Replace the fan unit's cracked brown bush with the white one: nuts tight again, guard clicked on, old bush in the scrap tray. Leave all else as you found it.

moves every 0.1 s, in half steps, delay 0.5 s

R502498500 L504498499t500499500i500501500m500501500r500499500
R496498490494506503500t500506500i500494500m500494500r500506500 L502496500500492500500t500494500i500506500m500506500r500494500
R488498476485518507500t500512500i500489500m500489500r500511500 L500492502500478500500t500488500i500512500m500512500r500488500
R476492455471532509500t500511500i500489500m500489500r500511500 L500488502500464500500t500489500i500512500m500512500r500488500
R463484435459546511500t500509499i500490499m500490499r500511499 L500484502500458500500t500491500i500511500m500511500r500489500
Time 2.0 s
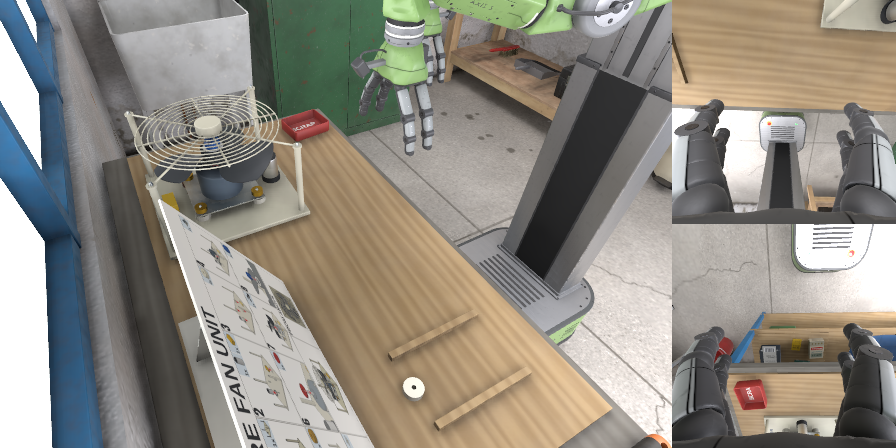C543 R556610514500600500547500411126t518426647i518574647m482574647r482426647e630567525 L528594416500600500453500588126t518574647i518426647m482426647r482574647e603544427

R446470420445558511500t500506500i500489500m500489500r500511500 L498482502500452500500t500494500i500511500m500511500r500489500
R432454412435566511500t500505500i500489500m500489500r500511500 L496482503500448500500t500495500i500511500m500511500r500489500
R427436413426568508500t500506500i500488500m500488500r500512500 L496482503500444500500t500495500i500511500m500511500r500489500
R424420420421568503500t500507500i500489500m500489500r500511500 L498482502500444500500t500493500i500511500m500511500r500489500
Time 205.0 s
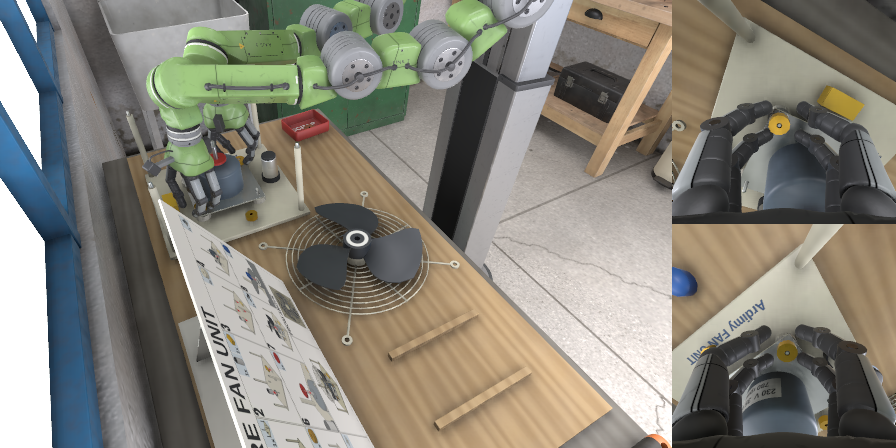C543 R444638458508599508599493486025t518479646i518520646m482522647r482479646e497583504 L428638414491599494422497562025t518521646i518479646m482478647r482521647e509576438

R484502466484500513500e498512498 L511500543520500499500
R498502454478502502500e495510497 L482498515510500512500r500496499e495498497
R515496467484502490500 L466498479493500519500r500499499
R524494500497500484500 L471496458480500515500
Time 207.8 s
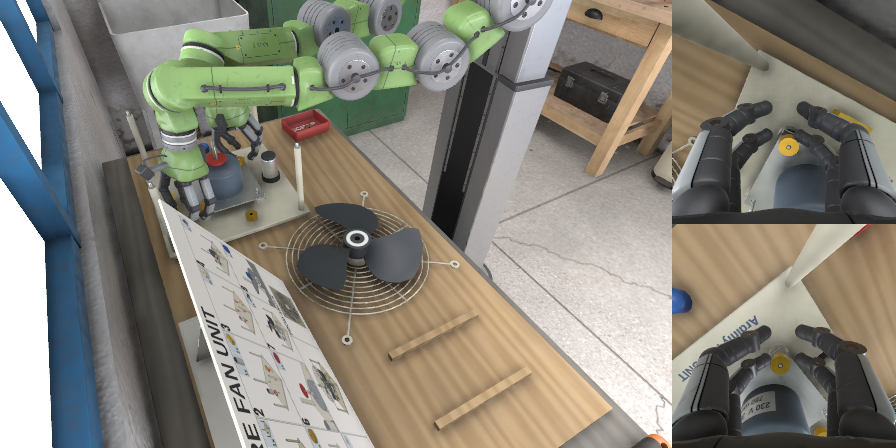C543 R447638463514598516598489485025t518479646i518520646m482521646r482476647e497580504 L427639408491598484421503562025t518521646i518479646m482479647r482521647e509575438

R512498512510500496500m500499500 L502500488488500502500
L519502507495500495500m500502499
L518502509
L509498505500500498500
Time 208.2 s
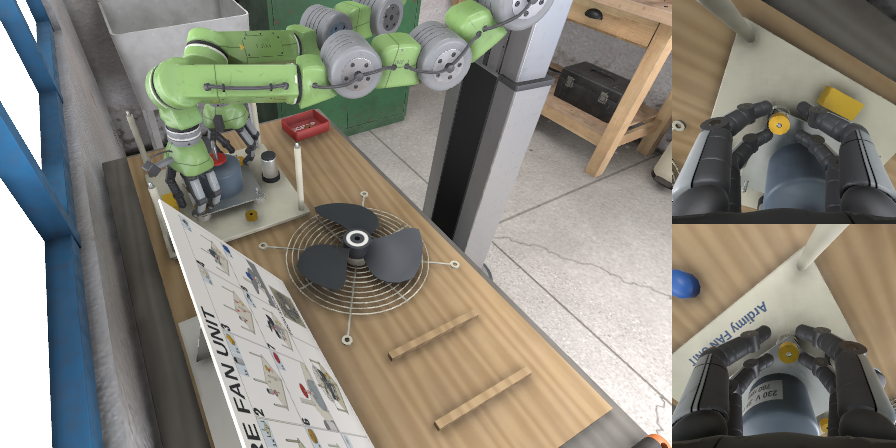C543 R444639459506599510599495486027t518479646i518521647m482524647r482479646e497583504 L428638414491599494422497562025t518521646i518479646m482478647r482521647e509575438

hold
hold
R496498511t500501500i500498500m500498500r500502500 L496496490498498500500t500499500i500503499m500501500r500497499
R490498514498500502500t500506499i500492498m500491498r500508498 L493494483494498501500t500495498i500509497m500507498r500492497
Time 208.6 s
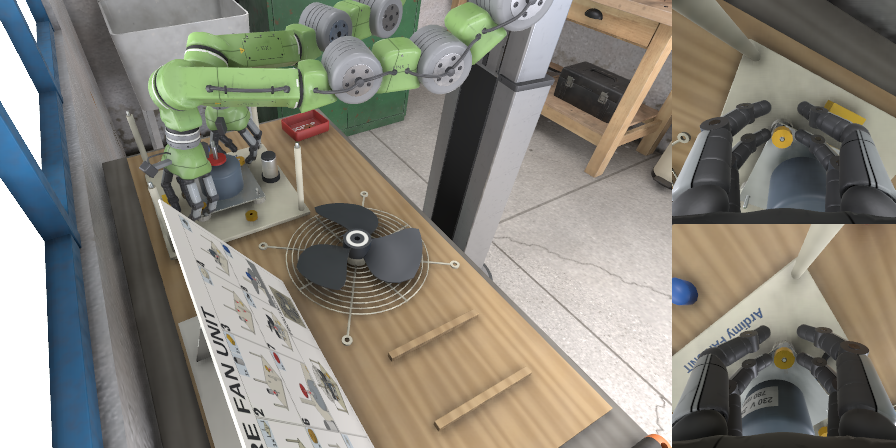C543 R445639461508598516599494486028t518478646i518522647m482522647r482478646e498581503 L428639411489599487422500562028t518522646i518478647m482477647r482522647e510578439

R489500494490500504500t500502499i500497499m500497499r500503499 L499492482492500499500t500499500i500504499m500502500r500497499
R493500471482500503500t500500501i500501501m500499500r500500501 L509494490493500495500i500499501r500501501
R508496472485502494500i500503501r500497501 L525498514506500489500m500498501r500503501
R525492492493502485500t500498501m500497500 L535502537518500485500i500497501r500501501
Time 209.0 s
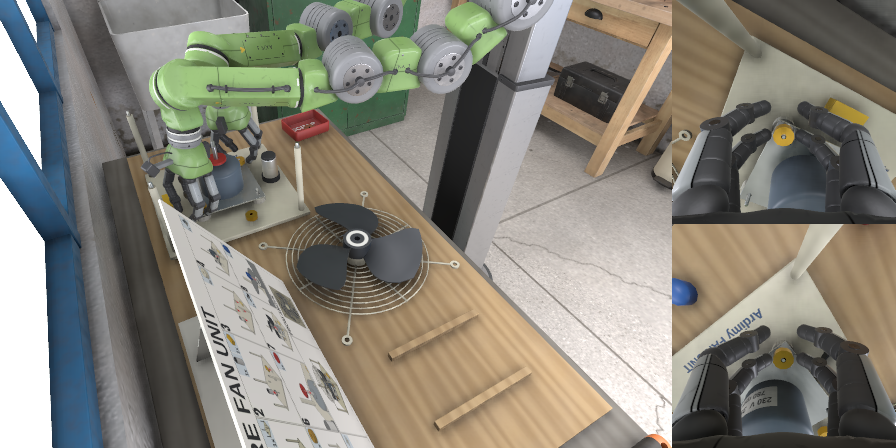C543 R446639461508598516599494486028t518478646i518522647m482522647r482478646e498581503 L428639411490599487422500562028t518522646i518478647m482478646r482522647e510578439

R527492526510500486500m500499500 L519504543521500494500
R517492552523498494500 L493498530516500510500r500495499
R497500545521498505500 L473494496499500518500
R481504519509498515500r500506499 L470494468483500519500
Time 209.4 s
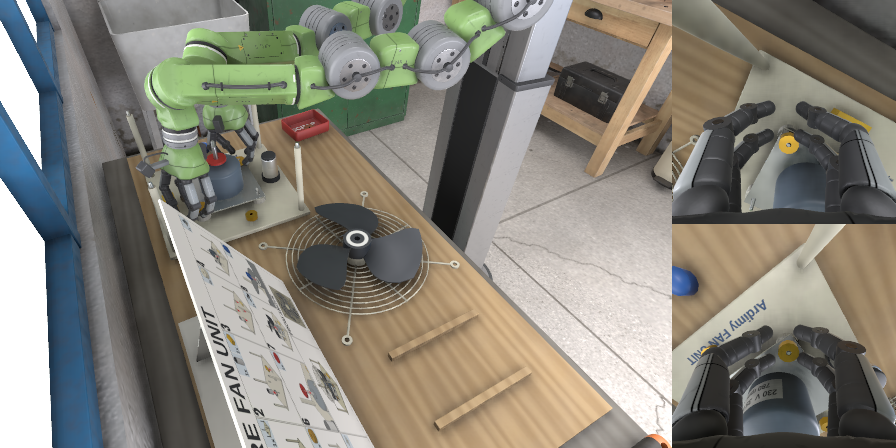C543 R444639459507599510599495487021t518481646i518518646m482523647r482481646e497583504 L428638408491598483421504562021t518520646i518482646m482481646r482520646e509575438

R477506482490500516500r500502500 L487494462479500508500
R486504454477502508500 L512498476484500490500m500505499
R508498460479502495500 L532502509501500482500m500502500
R526494486491500485500m500495499 L537502536517500481500
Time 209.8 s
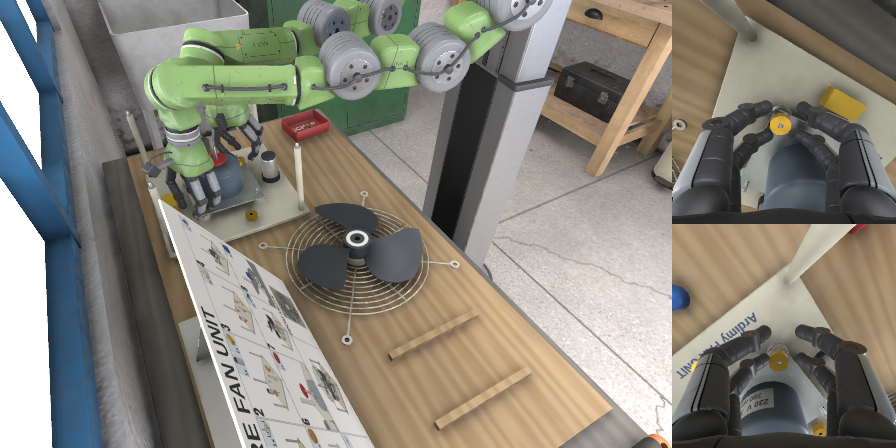C543 R447638462514598515598488486025t518479647i518520646m482521647r482475647e497580504 L430639414494600495421498561025t518521646i518480647m482480646r482522647e509575438

R528492524510500484500m500498499 L521502543521500494500
R516492550523500492500 L495498529516500510500r500495499
R497498545521498507500 L475494496499500518500
R481502519509498515500r500506499 L468492467483500519500r500499500
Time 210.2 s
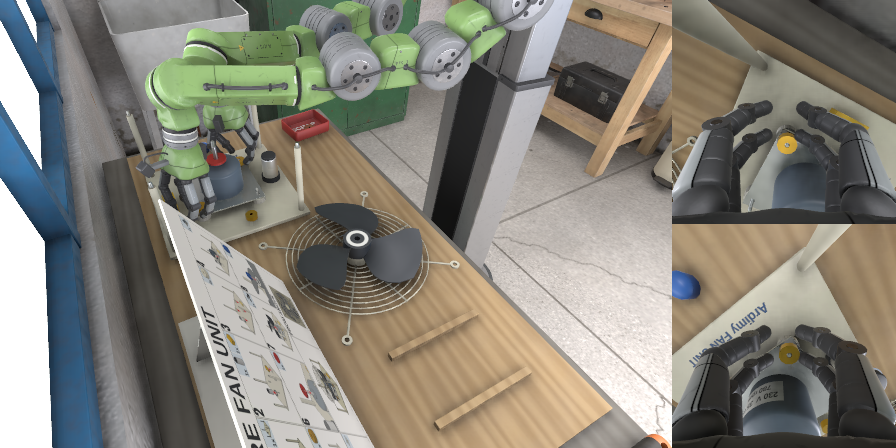C543 R444639460506599511599495486025t518479647i518520646m482525648r482479647e497583504 L427638408490598484421502562025t518521646i518480647m482479647r482521647e509576438

R477504482490500514500r500502499 L487494460479500508500
R486504454477500508500e496514501 L512498476484500490500
R508500460479500495500e496504499 L534502509501498482500
R526494486491502485500 L537502536515498481500
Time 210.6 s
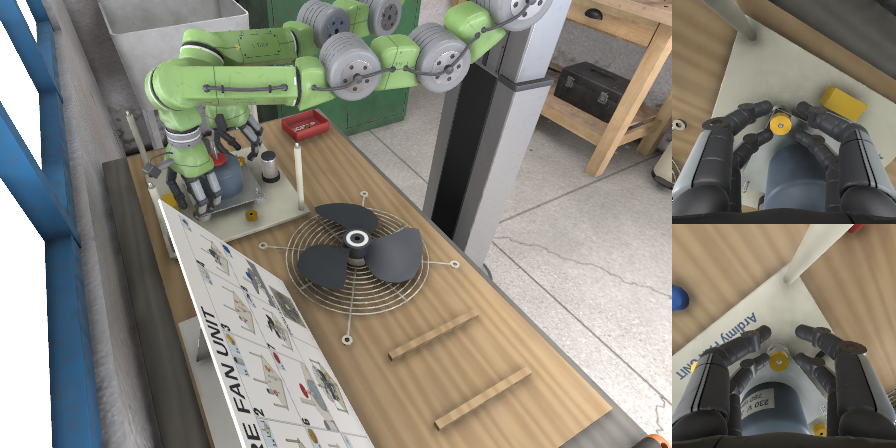C543 R447638462514598515598488485025t518479647i518520646m482520646r482475648e497580504 L430639415494600495421498562025t518521646i518480647m482480647r482521647e509576438

R529492526510502486500 L519502543521500494500r500497499
R517492552523500494500 L495498529516502510500r500494498
R497498545521498505500r500502500 L475494496499502518500r500498499
R481502519509498515500r500505499 L470494468483500519500
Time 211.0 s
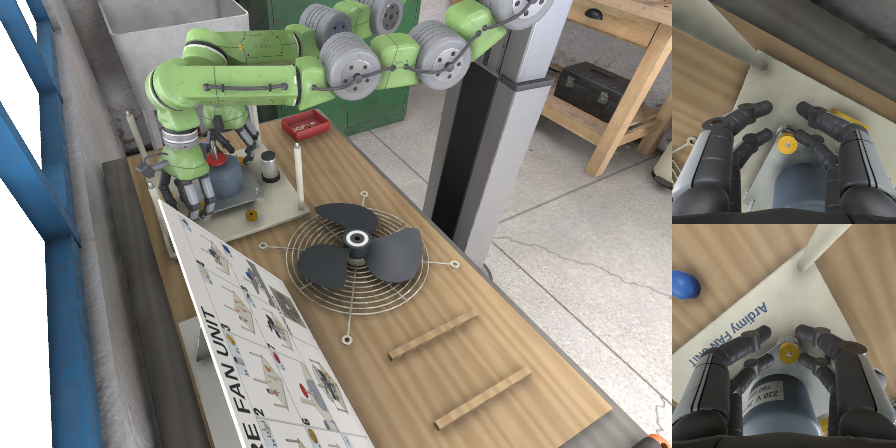C543 R444639458507599509599495487025t518479647i518520646m482523647r482480646e497583504 L428638408491598484421503562025t518521646i518480647m482479647r482521647e509576438

R477506482490498516500r500502500 L487494462479500508500
R486506454477500508500 L512498474484498490500
R508500460479502493500m500498500 L532500507501498482500
R524492486491502485500 L537502536517500481500
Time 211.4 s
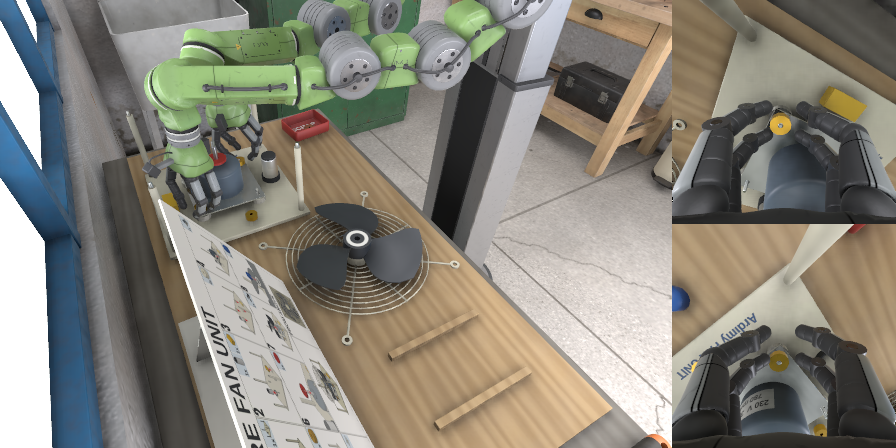C543 R447638463514598517598489485025t518479647i518520646m482521646r482476647e497580504 L429639414492600495421497562025t518521646i518480647m482479647r482521646e509575438

R528490524510500486500 L522504545521502494500
R519492552523498492500 L495498529514502510500r500495499
R497498545519498505500 L475494496499500518500
R481502519509498515500r500505499 L468492467483500519500
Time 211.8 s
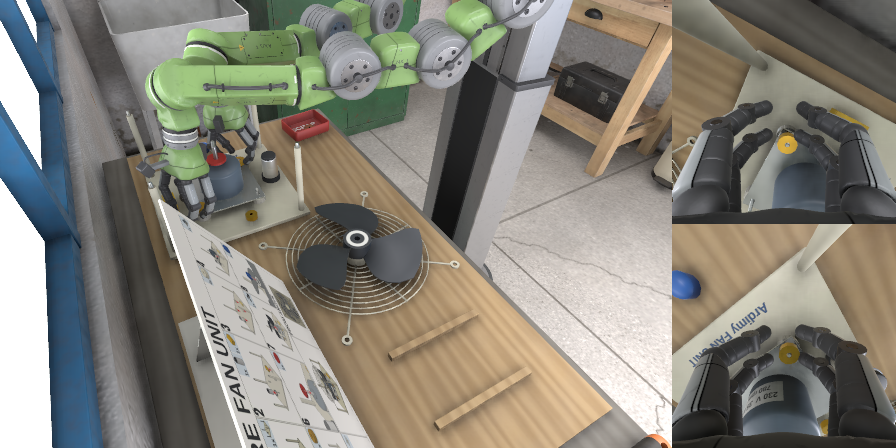C543 R444639458506599509599495486025t518479647i518520646m482523647r482479647e497583504 L428638408491598484421503561025t518521646i518480647m482479647r482521646e509576438

R478506479490500516500 L487494462479500506500
R486506454477500508500 L512498476484498490500
R508500460479502493500 L532500509501498482500
R524492486491502485500 L539504536517500483500
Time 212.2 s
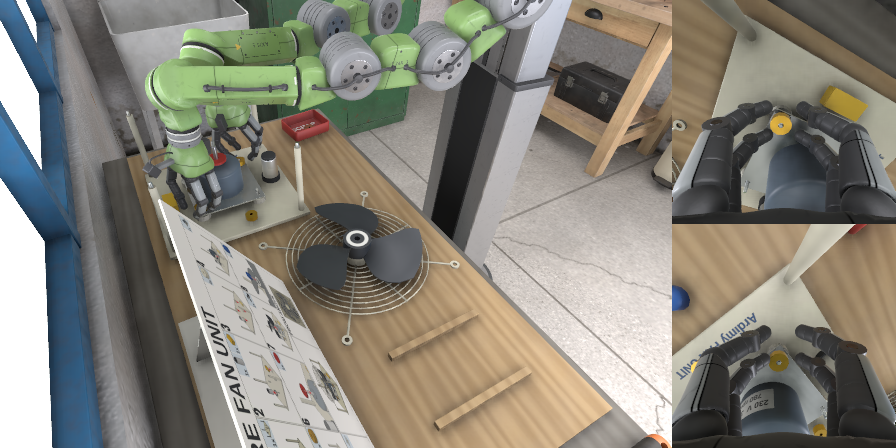C543 R447638463514598517598488486025t518479647i518520646m482521646r482476647e497580504 L429639414492600495422497562025t518521646i518480647m482479647r482521646e509575438

R529490526510500486500 L521502543521500494500
R519492552523498492500 L495498529516500510500r500495499
R497498545521498505500 L473494496499500518500r500498500
R479504520509498515500 L468494467483500519500
